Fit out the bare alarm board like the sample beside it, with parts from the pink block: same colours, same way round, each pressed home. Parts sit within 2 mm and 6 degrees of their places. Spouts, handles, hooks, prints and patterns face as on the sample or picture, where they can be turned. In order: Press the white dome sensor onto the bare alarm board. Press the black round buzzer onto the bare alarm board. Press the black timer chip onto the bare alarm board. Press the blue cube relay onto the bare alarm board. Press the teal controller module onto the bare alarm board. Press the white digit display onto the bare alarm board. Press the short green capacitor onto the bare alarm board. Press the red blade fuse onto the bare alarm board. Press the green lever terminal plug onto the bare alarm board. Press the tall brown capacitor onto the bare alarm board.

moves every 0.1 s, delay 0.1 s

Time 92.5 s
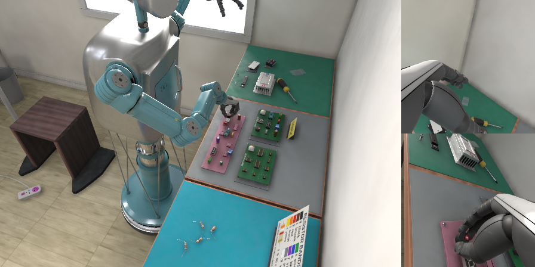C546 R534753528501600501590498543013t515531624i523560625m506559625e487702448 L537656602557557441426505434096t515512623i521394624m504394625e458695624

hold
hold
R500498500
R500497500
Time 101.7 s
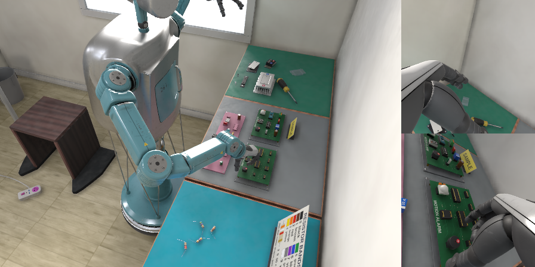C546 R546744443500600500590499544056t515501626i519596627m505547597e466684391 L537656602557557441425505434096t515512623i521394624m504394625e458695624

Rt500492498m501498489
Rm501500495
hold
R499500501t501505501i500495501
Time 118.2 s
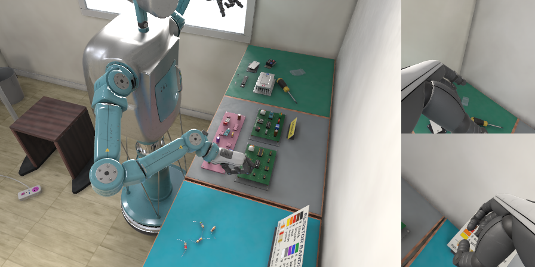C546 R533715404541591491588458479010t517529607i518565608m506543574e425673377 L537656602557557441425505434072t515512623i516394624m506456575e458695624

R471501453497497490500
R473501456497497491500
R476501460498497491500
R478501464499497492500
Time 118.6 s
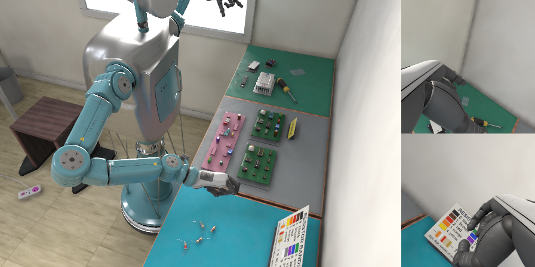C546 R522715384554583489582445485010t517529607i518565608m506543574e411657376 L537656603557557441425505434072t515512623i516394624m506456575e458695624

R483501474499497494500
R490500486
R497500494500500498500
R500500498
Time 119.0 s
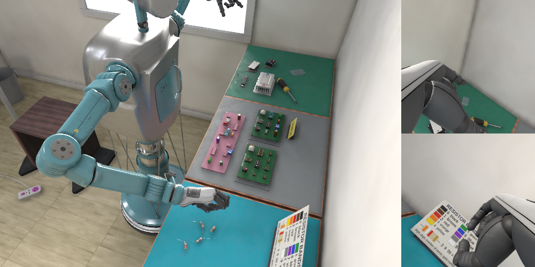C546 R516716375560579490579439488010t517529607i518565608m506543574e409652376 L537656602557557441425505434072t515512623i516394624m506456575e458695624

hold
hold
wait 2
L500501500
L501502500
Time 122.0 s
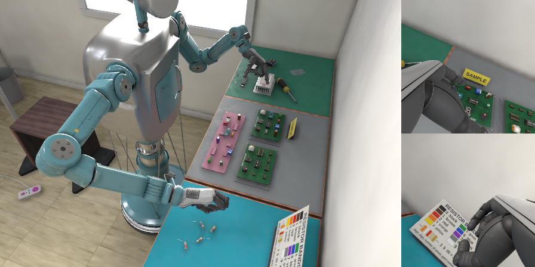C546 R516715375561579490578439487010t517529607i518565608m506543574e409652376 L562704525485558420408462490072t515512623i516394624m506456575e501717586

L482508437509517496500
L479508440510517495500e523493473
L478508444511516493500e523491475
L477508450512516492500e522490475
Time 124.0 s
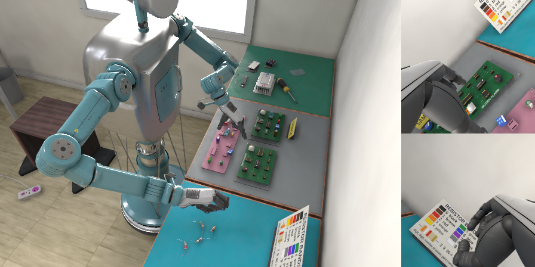C546 R516716375561579490578439487010t517529607i518565608m506543574e409652376 L533724468503600497414504550072t515512623i516394624m506456575e529697550

hold
L500501500500500500500
hold
hold
hold
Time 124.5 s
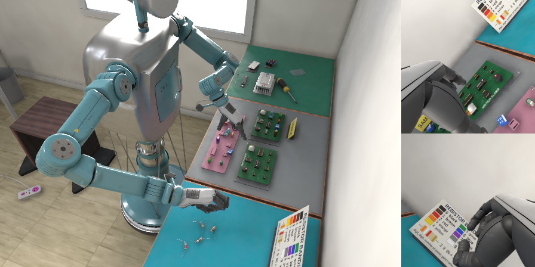C546 R516716375561579490578439487010t517529607i518565608m506543574e409652376 L532725468504600498414505551072t515512623i516394624m506456575e529697550

L500502500t500495501i500504501
L500505500t500490501i500510501
L500514500t500487501i500512501
L500523500t500487500i500513500
L500532500t500488500i500513500
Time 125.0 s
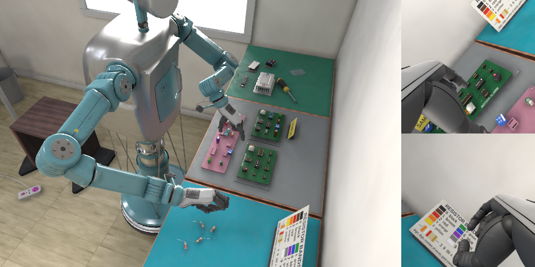C546 R516716375561579490578439487010t517529607i518565608m506543574e409652376 L532728468504600498414505551054t515500624i516406625m506456575e528699551

L500535500500500499500t500487500i500513500
L500534501t500486500i500513500e494509506
L500528500t500488500i500512500
L500518500t500490500i500511500
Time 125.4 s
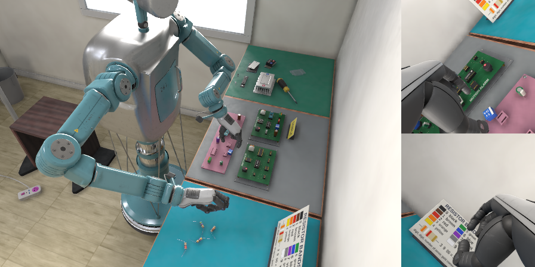C546 R516716375561579490578439487010t517529607i518565608m506543574e409652376 L532741468505600498414505551033t515487624i516421625m506456575e525702553

L500510500t500492500i500504500
Lt500498500i500504500
L500501500t500497500
Lt500497499i500504499m500500499
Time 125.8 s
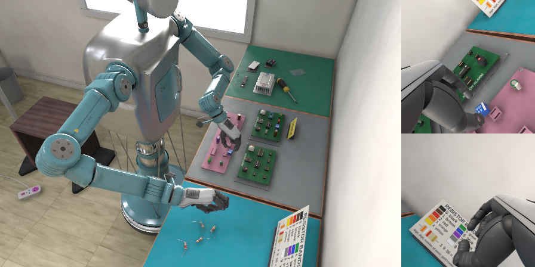C546 R516715375561579490578439487010t517529607i518565608m506543574e409652376 L532746468505600498414505551018t515476624i516430625m506457575e524704554

Lt501487497i501513497m500500497
Lt500497500i500502500m500500499
L500501500500501500500t501492499i501507499m500500498
L501503500499502501500t499506502i499493502m500500502
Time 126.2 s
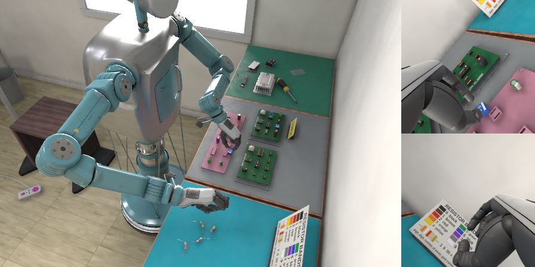C546 R516716375561579490578439487010t517529607i518565608m506543574e409652376 L532746468505600498414505551007t516469623i516438624m506457573e524704554

L501505500499502501500i499494501
L501506500
L500506500t500502500
L500506500
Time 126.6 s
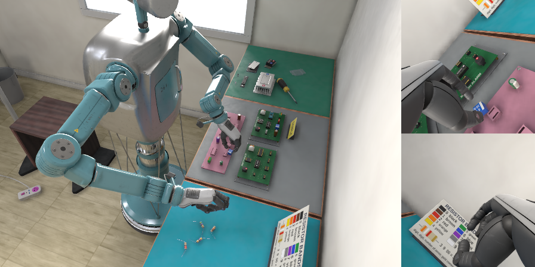C546 R516716375561579490578439487010t517529607i518565608m506543574e409652376 L533748468504600497415505553014t515474625i515433625m506457575e524704555

L500506500
L500506500
L500506500
L500506500
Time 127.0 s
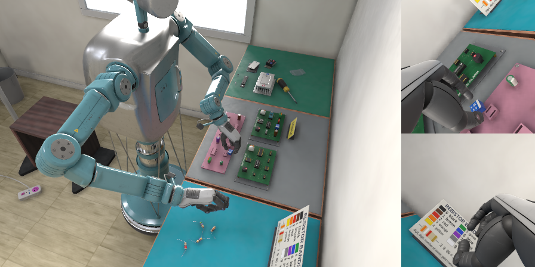C546 R516716375561579490578439487010t517529607i518565608m506543574e409652376 L533751468504600497415505553015t515474624i515432625m506457575e523705555

L500505500
hold
hold
hold
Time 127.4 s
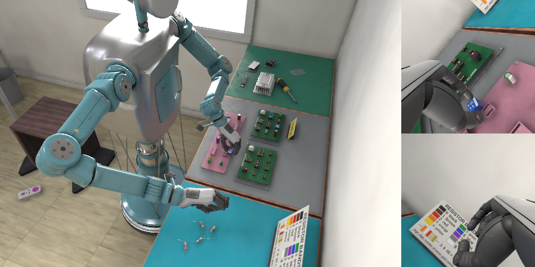C546 R516716375561579490578439487010t517529607i518565608m506543574e409652376 L533752468504600497415505553015t515474624i515432625m506457575e523706556

Lt500494500i500504500
hold
Lt500494500i500505500
Lt500495500i500505500
Lt500495500i500505500
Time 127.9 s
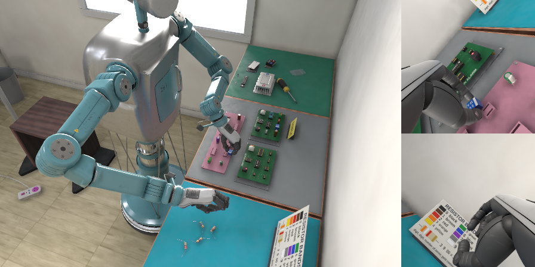C546 R516716375561579490578439487010t517529607i518565608m506543574e409652376 L533752468504600497415505553005t515467625i515437626m506457575e523706556

Lt500498500i500503500
Lt501496498i501505498m500500499
Lt501491497i502509497m500500497
Lt501487495i502512495
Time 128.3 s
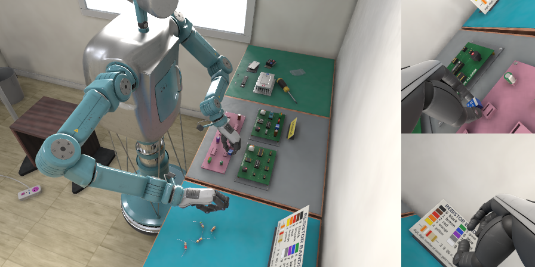C546 R516716375561579490578439487010t517529607i518565608m506543574e409652376 L533752468504600497415505553003t515466624i516439625m506456573e523706556

Li502511496m500500497
Lt501487496i501512496m500500497
Lm500500497
Lm500500497
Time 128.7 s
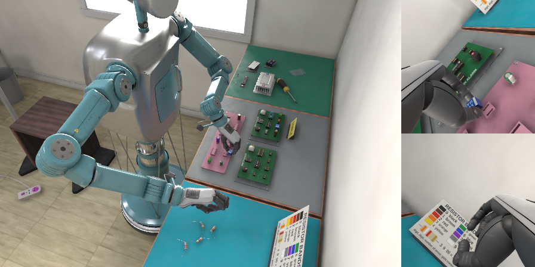C546 R516716375561579490578439487010t517529607i518565608m506543574e409652376 L533752468504600497415505553003t515465624i516440625m507456570e523706556

hold
Lm500500497
hold
L500498500m500500497
L500497500
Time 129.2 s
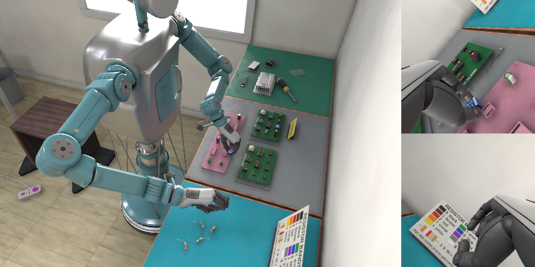C546 R516716375561579490578439487010t517529607i518565608m506543574e409652376 L533752468504600497415505553003t515465624i516440625m507456566e523705556

L500494500m500499497
L500491500
L502484499
L506478496500499500500e508490494
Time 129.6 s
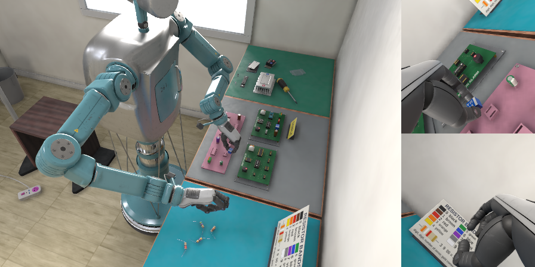C546 R516716375561579490578439487010t517529607i518565608m506543574e409652376 L533749468504600497415505553003t515465624i516440625m507455563e523705555

L516481489500497500500e508488487
L526490483501495500500e506489481
L536496476501493500500e503489475
L543498472500492500500e501487470
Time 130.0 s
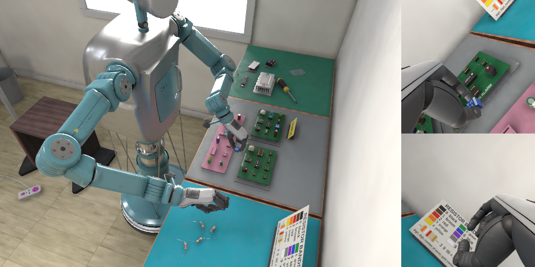C546 R516716375561579490578439487010t517529607i518565608m506543574e409652376 L541743463504600498413504548003t515465624i516440625m507455563e526701551

L547499470499492499500e500485466
L547500470500492499500e498483463
L542501473500492499500e499477463
L535502477499493499500e500473467
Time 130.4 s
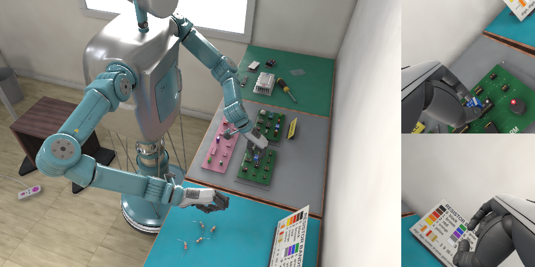C546 R516716375561579490578439487010t517529607i518565608m506543574e409652376 L560743451504600499407504538003t515465624i516440625m507455563e526695537

L524505485499496499500e499479476
L513509492499498499500e498488485
L505510497e499494493
L502507499e500497497
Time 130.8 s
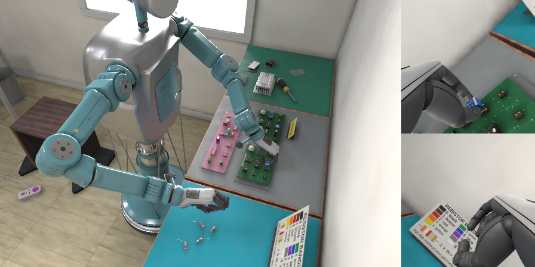C546 R516715375561579490578439487010t517529607i518565608m506543574e409652376 L568746446505600499406505532003t515465624i516440625m507455563e526686525

L500504501500500500500
L500502501
hold
L500500500
hold
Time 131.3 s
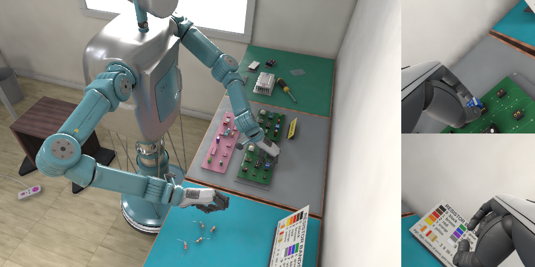C546 R516716375561579490578439487010t517529607i518565608m506543574e409652376 L569747446505600499406505532003t515465624i516440625m507455563e526685525

Lt501486495i502514495
L500501500
L500503500t502485495
L499504500
L499504500
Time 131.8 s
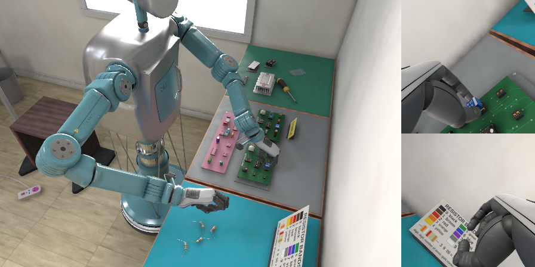C546 R516716375561579490578439487010t517529607i518565608m506543574e409652376 L569748446505600499406505532003t515465624i516440625m507455563e525686525

L499503500
L499503500
hold
L500502500500500500500
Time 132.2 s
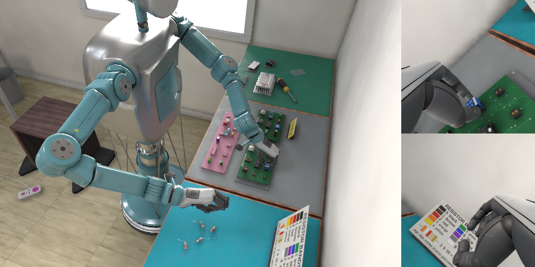C546 R516715375561579490578439487010t517529607i518565608m506543574e409652376 L568748446505600499406505532003t515465624i516439625m507455563e525686525

hold
hold
R500500500 Lt502482493i503518493
Lt504471487i506529486m500500501
L499502501t505465482i507535481
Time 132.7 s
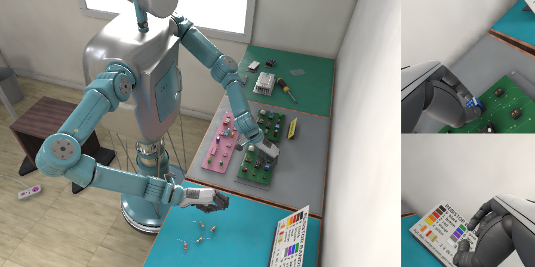C546 R516715375561579490578439487010t517529607i518565608m506543574e409652376 L568748446505600498406506532002t515465624i516440625m507455563e525686525

L499504501t505465482
L499506501m500500499
L498508501i507536480
L498510501
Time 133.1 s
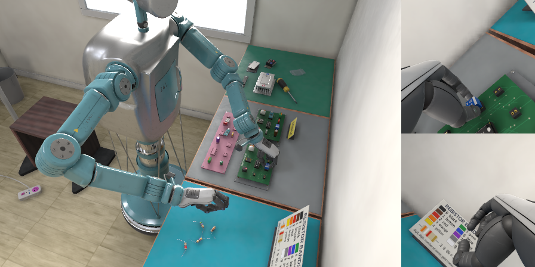C546 R516715375561579490578438487010t517529607i518565608m506543574e409652376 L568749446506600498406506532001t515463623i516440625m507455563e525686525

L497512502
L497513502
L497515502
L496515502
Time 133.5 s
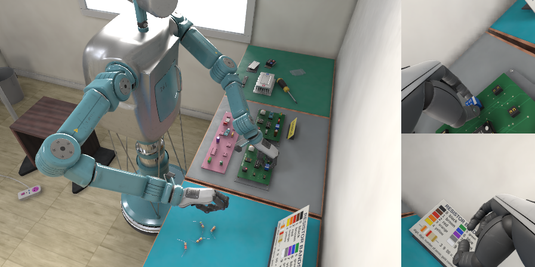C546 R516715375561579490578438487010t517529607i518565608m506543574e409652376 L568750446507600498406507532001t515463623i516439625m507455562e524687525

L496514502
L497511501
L498509501
L498507501
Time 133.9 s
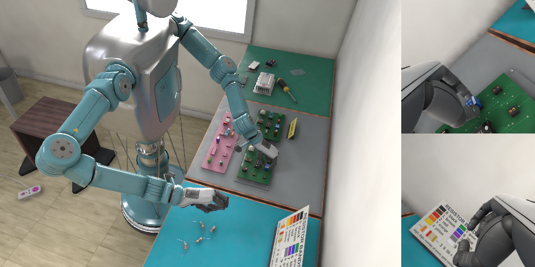C546 R516715375561579490578438487010t517529607i518565608m506543574e409652376 L568750446507600498406507532001t515463623i516439625m507455562e524687525

L498504501
L499502501
hold
L499502500
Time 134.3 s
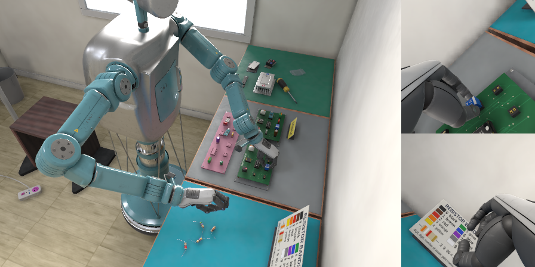C546 R516716375561579490578439487010t517529607i518565608m506543574e409652376 L568750446506600498406506532001t515463623i516439625m507455562e525687525

hold
hold
L500500500500500500500
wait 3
Lt503475489i504526488
L499501500t501492498i501508498
L499502500t500501500i499500500
Li499499500
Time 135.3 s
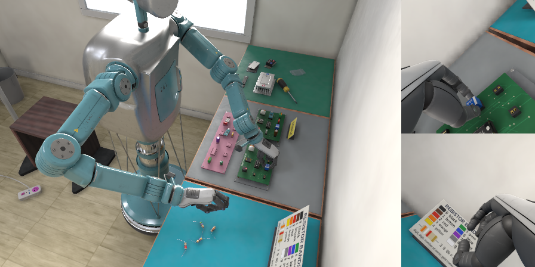C546 R516715375561579490578439487010t517529607i518565608m506543574e409652376 L568750446506600498406506532002t515464624i517439625m507455562e525687525

Lt500502500i500499500
Lt500502500i500499500
Lt500509500i500494499m500501502
Li499493499m500501506
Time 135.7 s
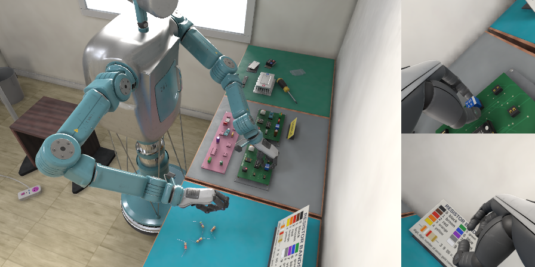C546 R516715375561579490578439487010t517529607i518565608m506543574e409652376 L568750446506600498406506532005t515466624i516436626m507455562e524687525

Lt500506501i499494500m499500507
Li499499501m499500506
Li500502500m500500506
L500499500m500500502
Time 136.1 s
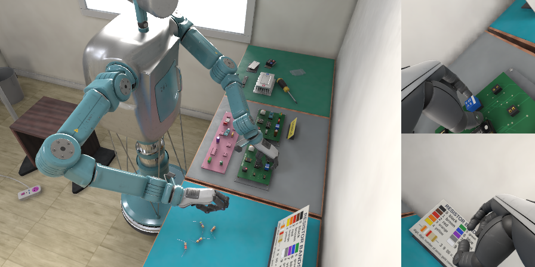C546 R516715375561579490578439487010t517529607i518565608m506543574e409652376 L568750446506600498406506532017t515474624i515429625m506456569e524687525

Li500502500m500500502
L500498500m500500502
L500497500
L500493500
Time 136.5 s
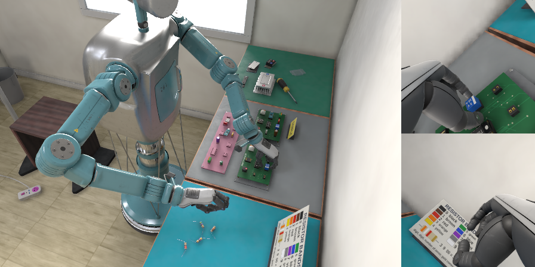C546 R516715375561579490578439487010t517529607i518565608m506543574e409652376 L568750446506600498406506532015t515474625i515431626m506457573e525687525

L500489501
L499483501500501500500
L497480504500504500500e513490512
L492485513500512501500e520493528
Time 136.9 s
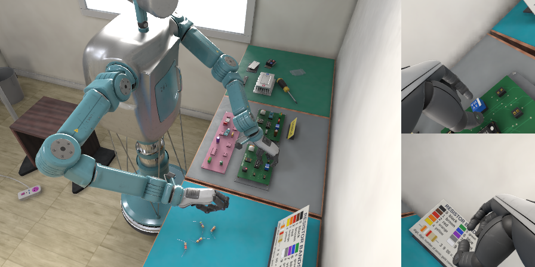C546 R516715375561579490578439487010t517529607i518565608m506543574e409652376 L568744446506600498406506534015t515474625i515432626m506457574e528685528

L485494524501521501500e523499545
L477500536501531501500e523502561
L470501544501539501500e521497571
L467501548500543501500e516490571
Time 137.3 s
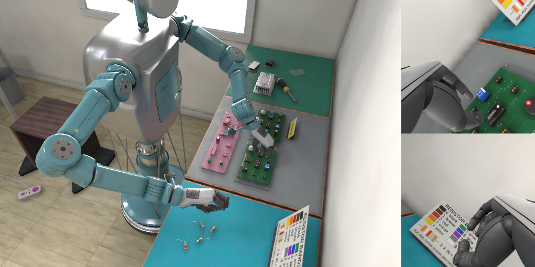C546 R516716375561579490578439487010t517529607i518565608m506543574e409652376 L560741458505600497423505563015t515474625i515432626m506457574e537684551

L466500548501544501500
L467500548501544501500
L467500548501544501500
L469500547500543501500
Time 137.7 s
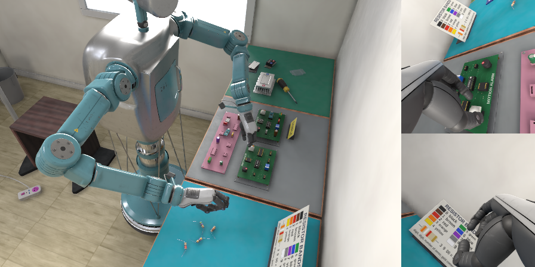C546 R516715375561579490578438487010t517529607i518565608m506543574e409652376 L548741475503600497467504594015t515474625i515432626m506457574e540678571

L471501544501541501500
L474504540501537501500
L476508534500532501500
L483515524500523501500
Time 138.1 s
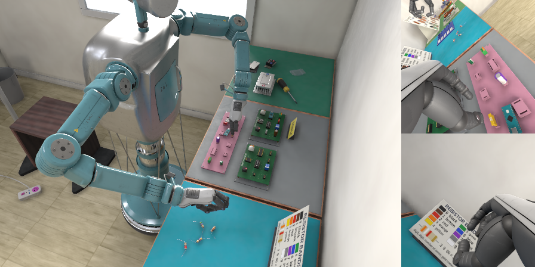C546 R516716375561579490578438487010t517529607i518565608m506543574e409652376 L534742495501600496529503596015t515474625i515432626m506457574e539669586

L491520513500513501500
L497517505
L499511501
L500505500
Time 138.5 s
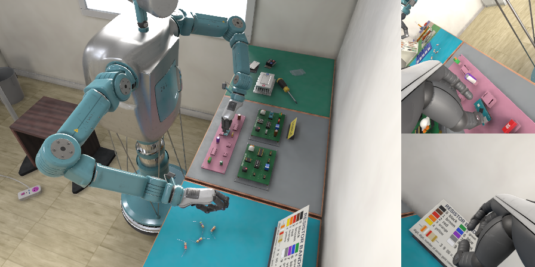C546 R516716375561579490578439487010t517529607i518565608m506543574e409652376 L530749500499600496544504589015t515474625i515432626m506457574e538673587

L500502500501500500500
hold
hold
Lt501505500i500496500
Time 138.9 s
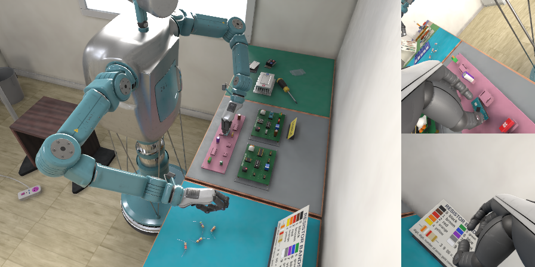C546 R516715375561579490578439487010t517529607i518565608m506543574e409652376 L530750500499600497544503589015t515474625i515432626m506457574e538673586

Lt501510500i500490500
Lt500513500i500487500
Lt500510500
hold
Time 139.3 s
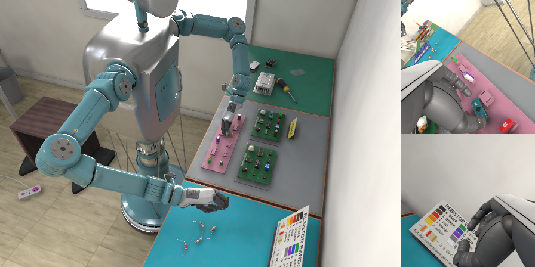C546 R516715375561579490578439487010t517529607i518565608m506543574e409652376 L530750500499600497544503590028t515483625i515423626m506456574e538673586

hold
hold
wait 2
L501500499
L502501499501500500500
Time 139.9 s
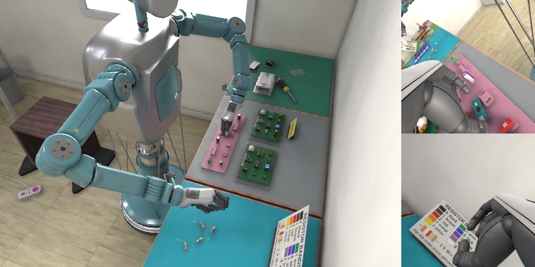C546 R516715375561579490578439487010t517529607i518565608m506543574e409652376 L530750500499600497544503590036t515488625i515418626m506456574e538673586

L502501499502500501500
hold
L501502500
L500504500
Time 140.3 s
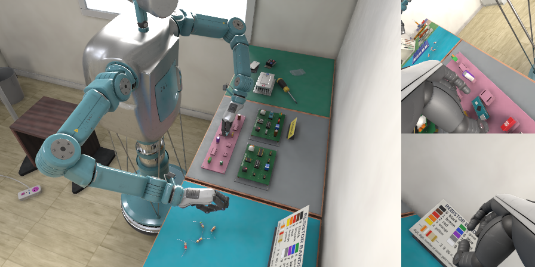C546 R516716375561579490578439487010t517529607i518565608m506543574e409652376 L531750499498600498544502590036t515488625i515418626m506456574e538673585

L500505500
L500505500
L500505500
L500505500
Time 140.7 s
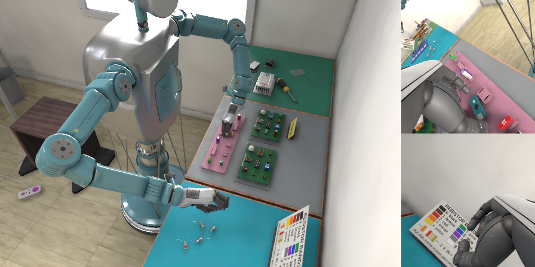C546 R516716375561579490578439487010t517529607i518565608m506543574e409652376 L531752500498600499544502590036t515488625i515418626m506456574e538674585

L500505500
L500504500
hold
hold
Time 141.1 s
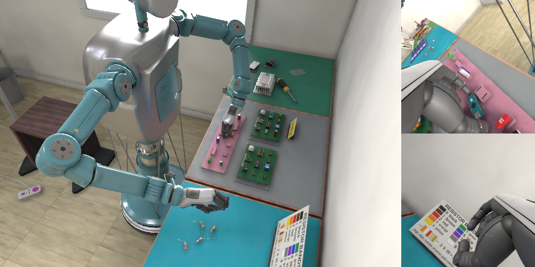C546 R516715375561579490578439487010t517529607i518565608m506543574e409652376 L531754500498600498544502590036t515488625i515418626m506456574e538676584

hold
Lt500494500i500505500
hold
Lt500494500i500505500
Lt500496500i500506500
Lt500496500i500506500
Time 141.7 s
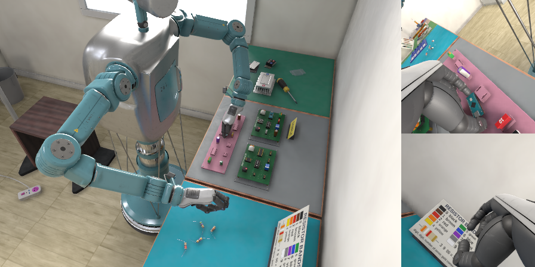C546 R516715375561579490578439487010t517529607i518565608m506543574e409652376 L531754500498600498544502590029t515483625i515423626m506456574e538676584

Lt500500499i500501500
Lt500495499i500504499m500500499
Lt500491498i501509498m500500497
Lt500489498i501511498
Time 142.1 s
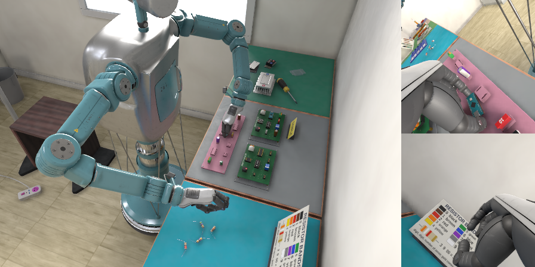C546 R516716375561579490578439487010t517529607i518565608m506543574e409652376 L531754500498600498544502590026t515482624i515426625m506456573e538676584

Lm500500497
Lt501489498i501511498m500500497
Lt501490499m500500497
Lm500500497
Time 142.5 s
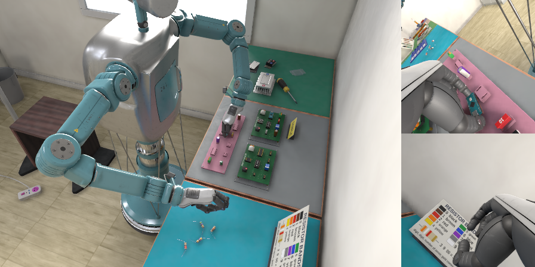C546 R516715375561579490578439487010t517529607i518565608m506543574e409652376 L531754500498600498544502590023t515480624i515427625m506456570e538676584

Lm500500497
hold
Lm500500497
L500499500
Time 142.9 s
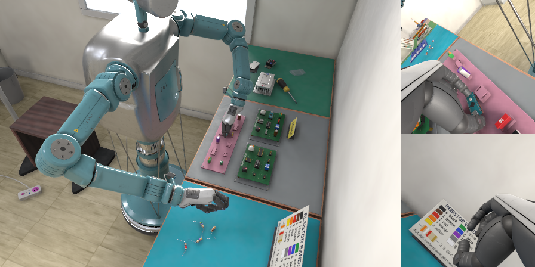C546 R516716375561579490578439487010t517529607i518565608m506543574e409652376 L531754500498600498544502590023t515480624i515427625m506456566e538676584

L500497500
L500495500m500499498
L500492500e503492500
L501483500
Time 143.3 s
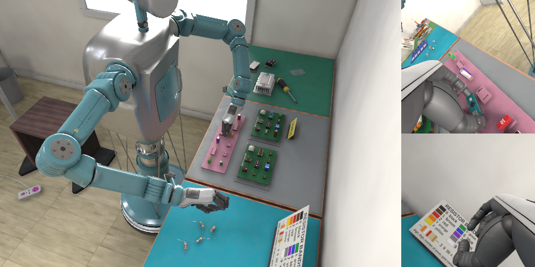C546 R516716375561579490578439487010t517529607i518565608m506543574e409652376 L531753500498600498544502590024t515480624i515427625m506456563e538675585

L501475499
L505474495500499500500
L510479490
L521487480499498500500
